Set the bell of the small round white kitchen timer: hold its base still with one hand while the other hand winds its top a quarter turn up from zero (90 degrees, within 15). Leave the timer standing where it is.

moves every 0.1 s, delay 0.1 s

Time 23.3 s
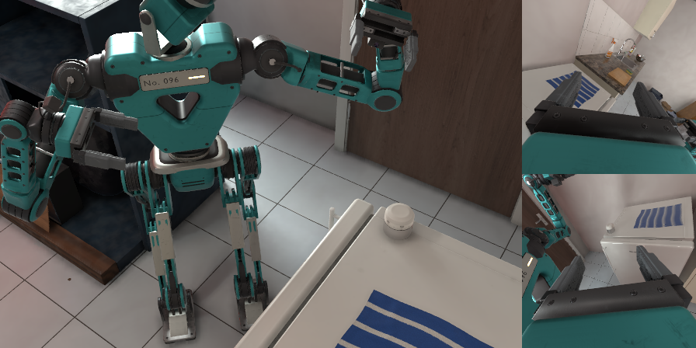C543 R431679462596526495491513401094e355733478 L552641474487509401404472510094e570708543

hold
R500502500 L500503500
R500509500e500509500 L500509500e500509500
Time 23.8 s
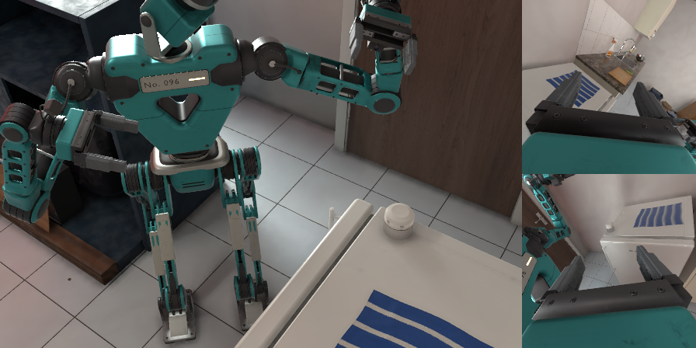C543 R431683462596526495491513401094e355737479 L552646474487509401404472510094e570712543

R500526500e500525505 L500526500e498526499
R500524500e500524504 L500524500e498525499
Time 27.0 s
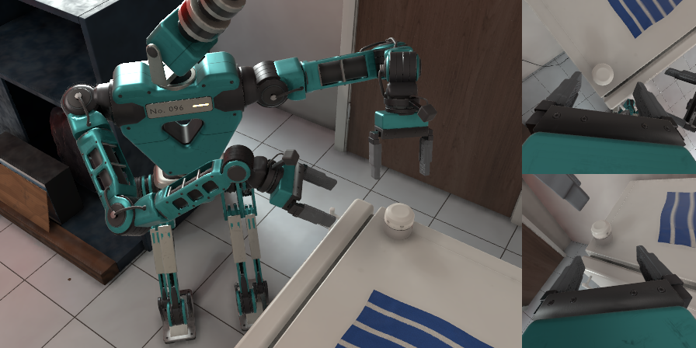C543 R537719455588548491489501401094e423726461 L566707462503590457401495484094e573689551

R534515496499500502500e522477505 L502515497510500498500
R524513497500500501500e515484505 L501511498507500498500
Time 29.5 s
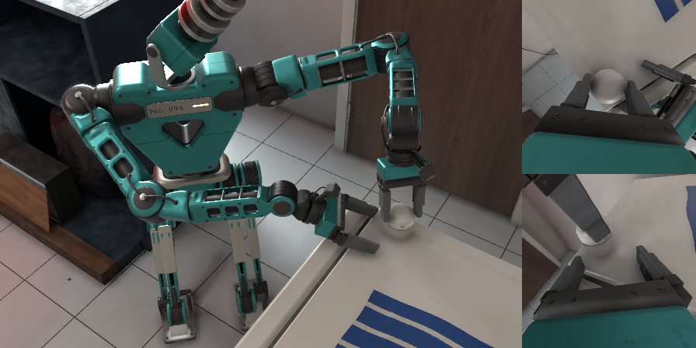C543 R556738454592538489488500401094e432726468 L568729456505595469401500484060e573684546

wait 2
L495498499
L490497497
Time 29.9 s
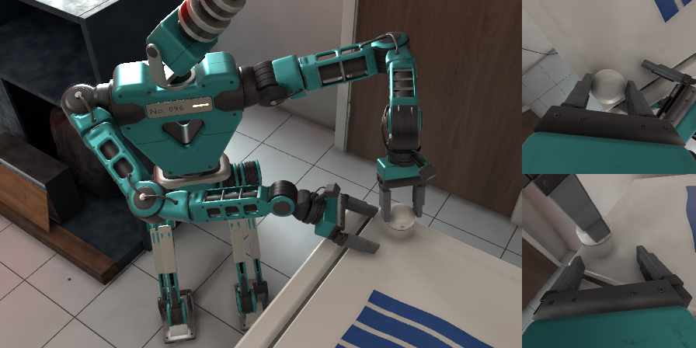C543 R556738454592538489488500401094e432726468 L568729456505595469401500484060e573683546

L485496495
R500500500500500500484 L481498495
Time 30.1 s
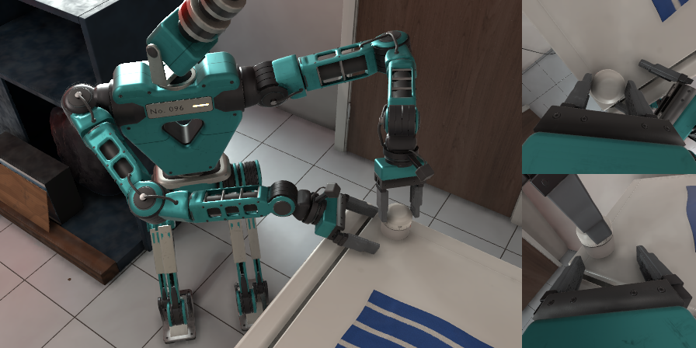C543 R556738454592538489488500401094e432726468 L565728455505595470401500484060e572681545

L481499496
L484500496
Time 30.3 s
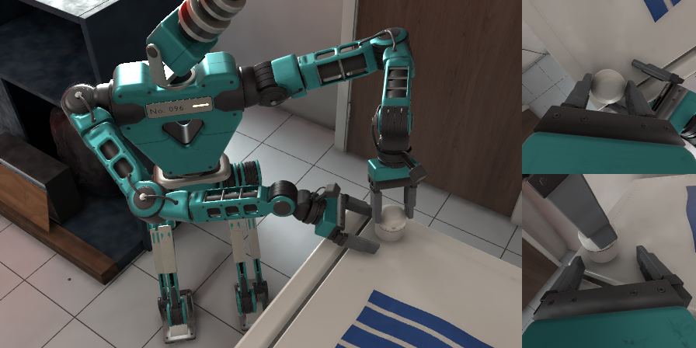C543 R556738454592538489488500401094e432726468 L561728454505595470401500484060e571678543

L489501497
L494502498
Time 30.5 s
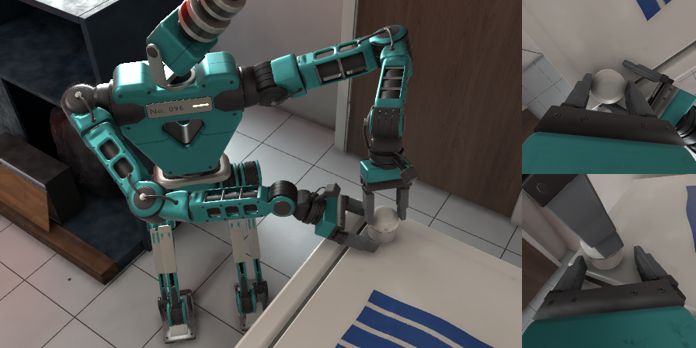C543 R556738454592538489488500401078e432726468 L558729453505595470401500484060e571677542

hold
L499500500
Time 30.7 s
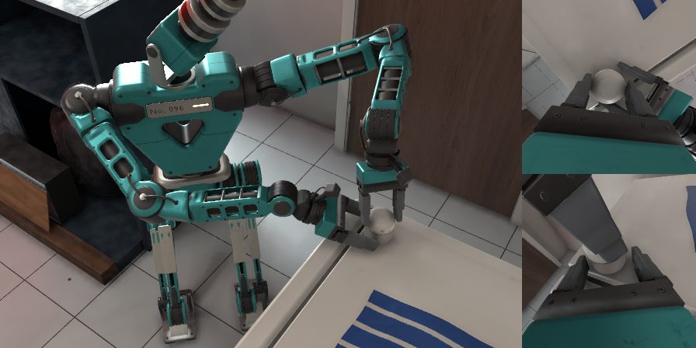C543 R556738454592538489488500401078e432726468 L557729453505595469401500484060e571676542

R500500500500500500472
hold
hold
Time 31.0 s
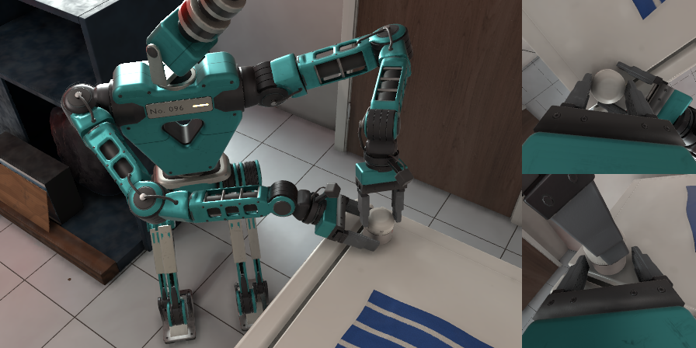C543 R556738454592538489488500401078e432726468 L557729453505595469401500484060e571676542

hold
hold
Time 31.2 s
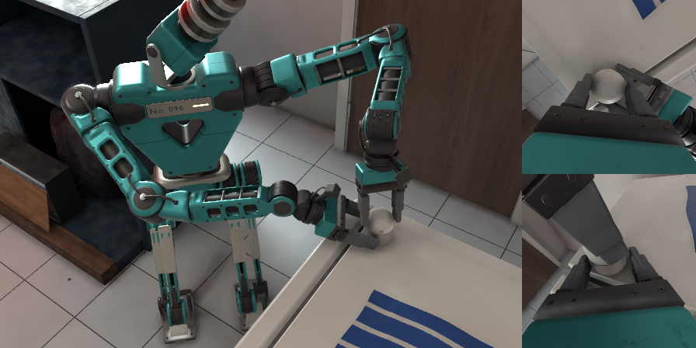C543 R556738454592538489488500401062e432726468 L557729453505595469401500484060e571676542

hold
hold
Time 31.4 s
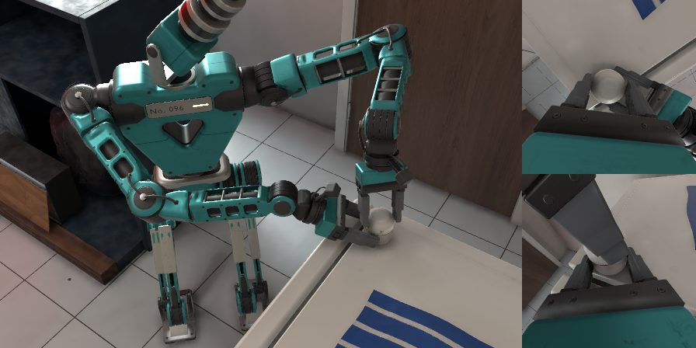C543 R556738454592538489489500401061e432726468 L557729453505595469401500484060e571676542

hold
L500500501501504500500
L500500501501509500500e502506501
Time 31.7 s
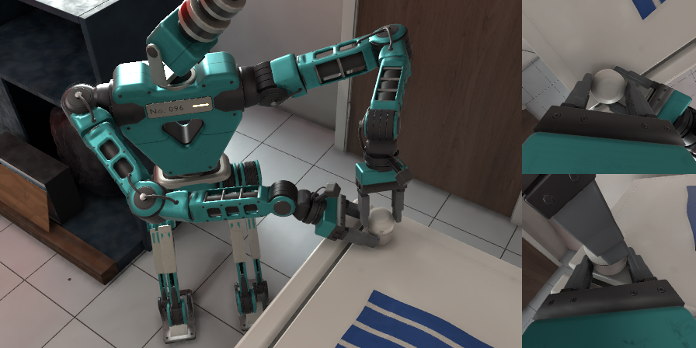C543 R556738454592538489488500401061e432726468 L557729453504595469401500484060e571676542

L499500501500514500500
L499499500500517499500
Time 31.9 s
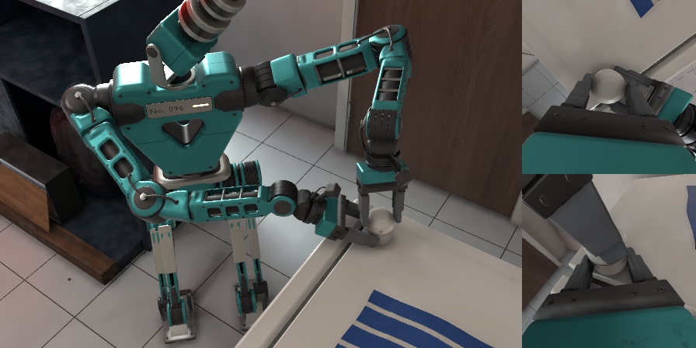C543 R556738455592538489488500401061e433726468 L557729453502595469400500493060e571678542

L499499500500518500500
L499500500500518500500
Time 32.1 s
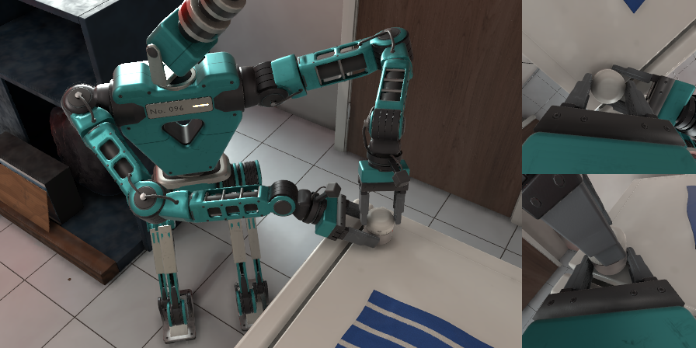C543 R556738454592538489488500401061e433726468 L556729453498595469400500506060e572679542

L499500501500518500500
L499499501500518500500
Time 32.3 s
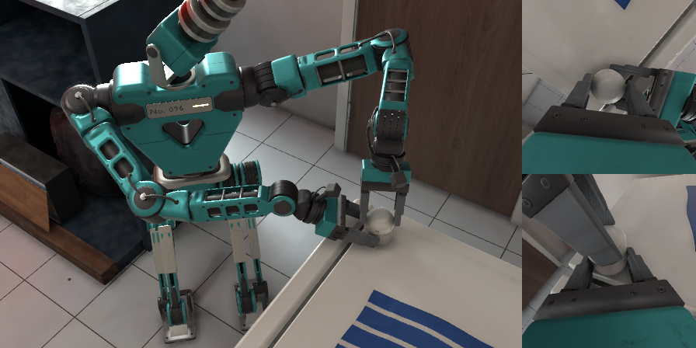C543 R556738454592538489488500401061e433726468 L556729453493595470403500522060e572680542

R500499500 L499499501500518500500
L499499501500518500500
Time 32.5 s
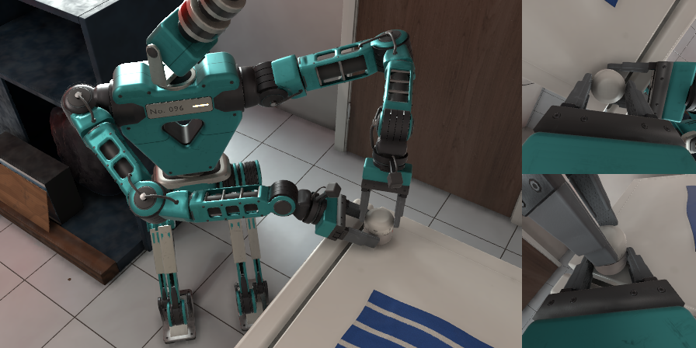C543 R556738454592538489488500401061e433726468 L556729453490595471405500532060e572680542

L499499501500518500500
L499500501500518500500
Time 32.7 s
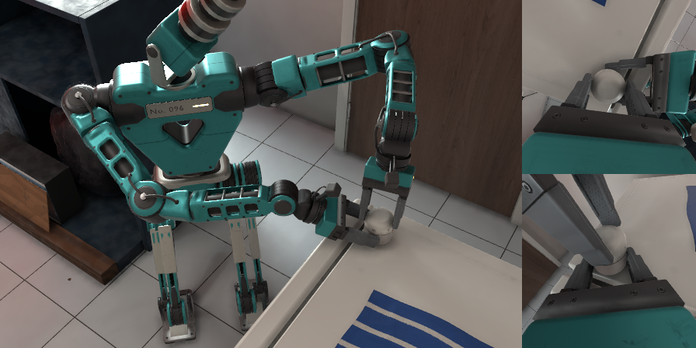C543 R556738455592538489488500401061e433726468 L556729453486595473411500545060e572680541

L499500501500519500500
L499500501500519500500
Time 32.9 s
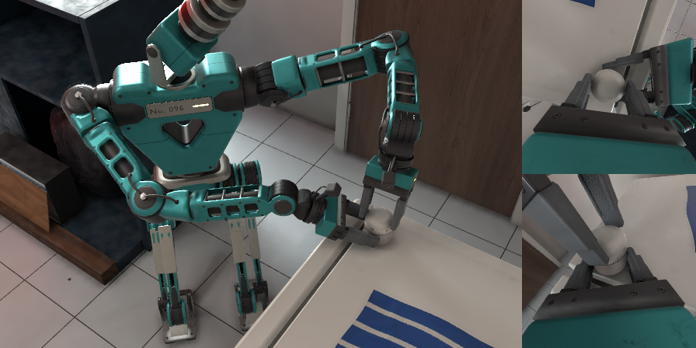C543 R556738454592538489488500401061e433726468 L556729453483595475417500556060e572680540

R499500500500499499500 L499499501500518500500
L499499501500518500500
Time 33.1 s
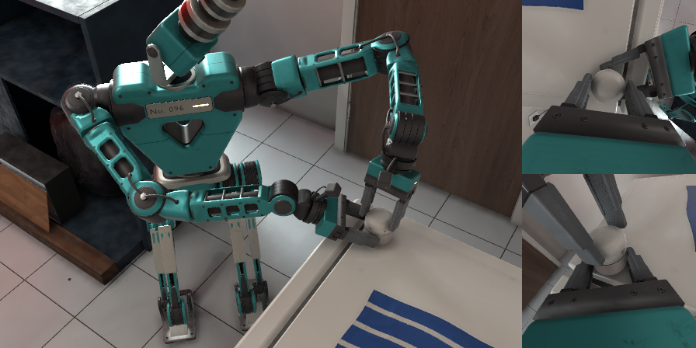C543 R556738454592538489488500401061e433726468 L555729453479595478426500568060e571679539

L499500501500518500500
R500500500 L500500501500518500500
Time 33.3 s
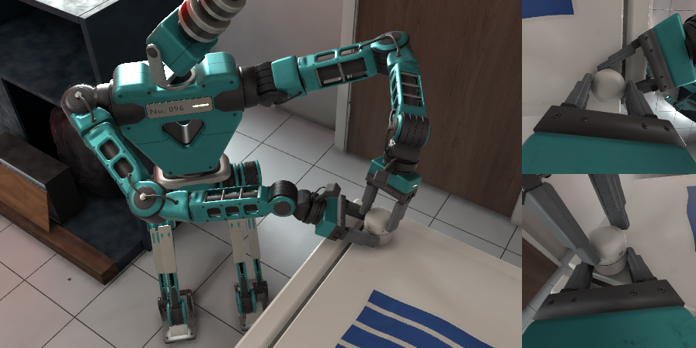C543 R556738454592538489489500401061e432726468 L555729453476595481436500577060e571679537

L500499501500518500500
L500499501500518500500
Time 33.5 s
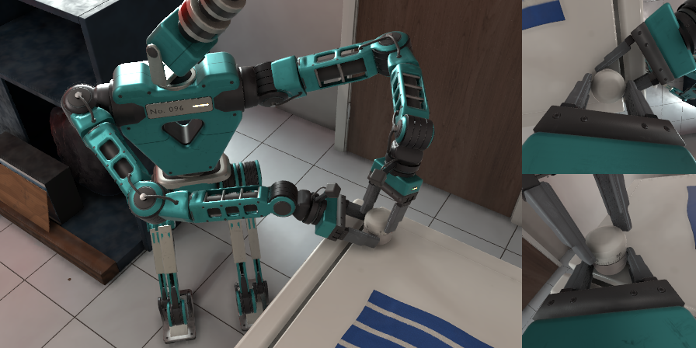C543 R556738454592538489489500401061e433726468 L555729454474595484447500585060e571678536

L500499501500518500500
L500500501500517500500
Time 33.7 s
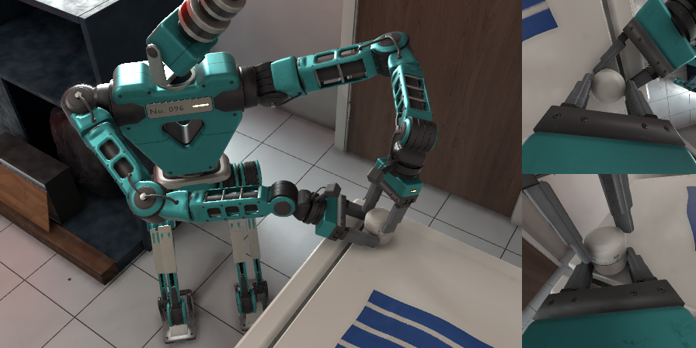C543 R556738454592538489489500401061e433726468 L555729454472595488459499591060e570677534

L500499501499516500500
L500499501499514500500
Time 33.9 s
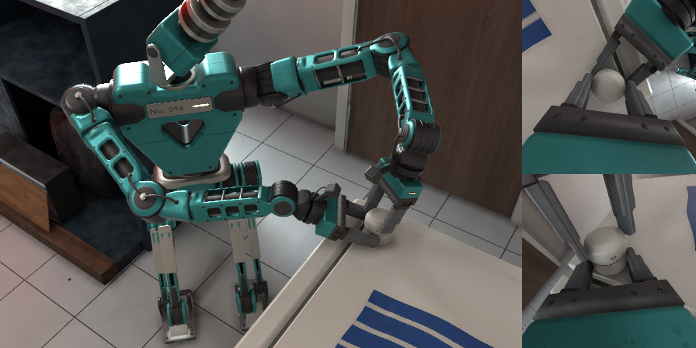C543 R556738454592538489489500401061e433726468 L555729454470595491471499596060e570677532

L500500501500511500500
L500500501500507499500
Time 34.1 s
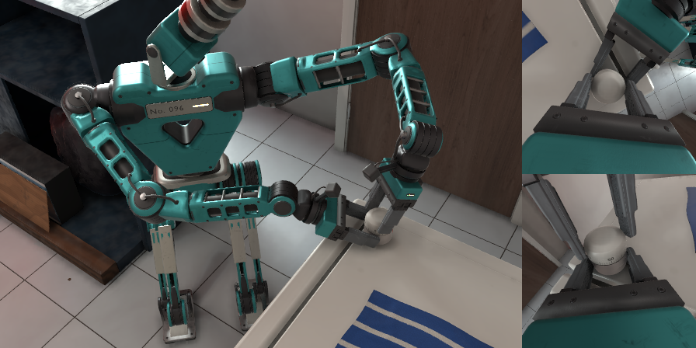C543 R556738454592538489489499401061e433726468 L555729454469595494480500598060e570676531

L500499501500504499500
hold
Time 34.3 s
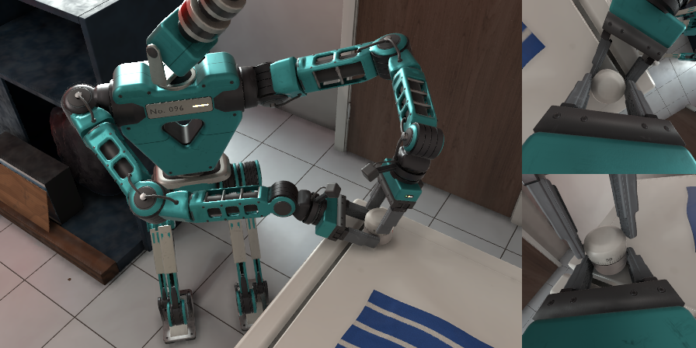C543 R556738454592537489489499401061e432726468 L555729454469595495484500599060e569676531

hold
R499500500500500500519
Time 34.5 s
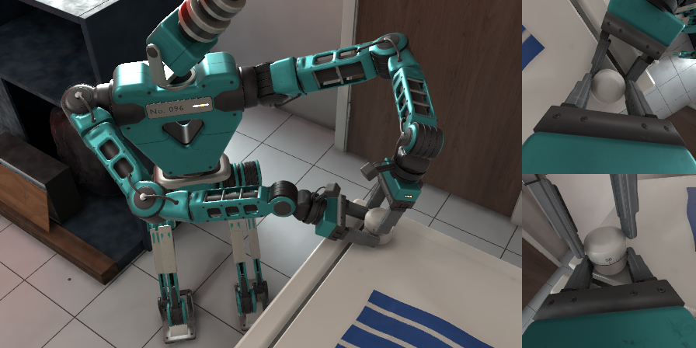C543 R556738454592537489489500401061e432726468 L555729454470595496485500599060e569676530

hold
hold
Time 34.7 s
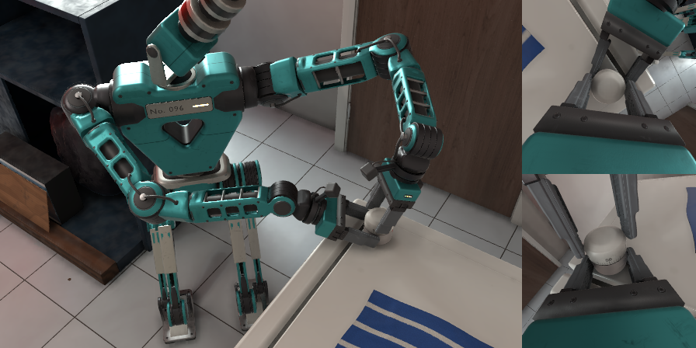C543 R556738454592537489489499401066e432726468 L555729454470595496485500599060e569676531

hold
hold
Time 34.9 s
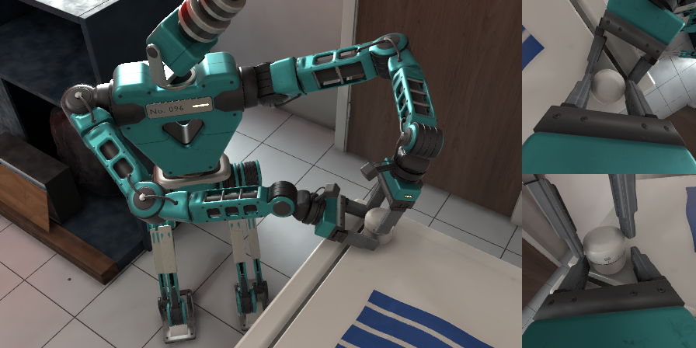C543 R556738454592537489489499401080e432726468 L555729455470595496485500599060e569676531

hold
R499499500500500501514 L501499500
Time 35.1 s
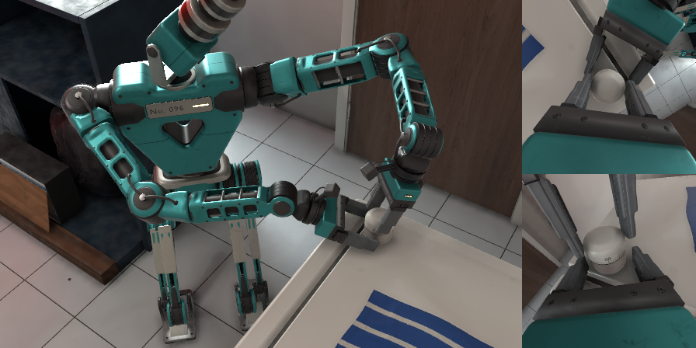C543 R556738454592537489489499401080e432726468 L555729454470595496485500599060e569676531

R494498501 L505498501
R486495502501500502500 L510497503e502505503
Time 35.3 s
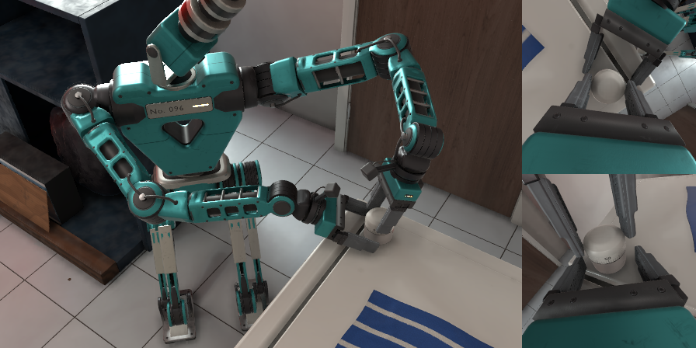C543 R555738455592538489489499401094e431726467 L556729455470595496485500599060e569676531

R478490503501500504500 L515497504
R473485503500500506500 L518498505
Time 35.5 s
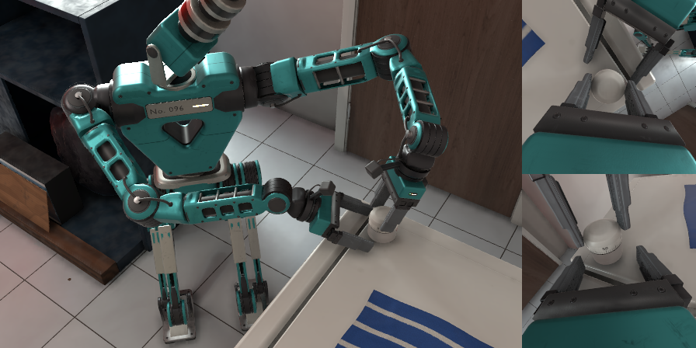C543 R550736455591541490489500401094e428726464 L559728456470595496485500599060e570678531

R472482503501500506500 L518499505
R474480503501500506500 L516501504
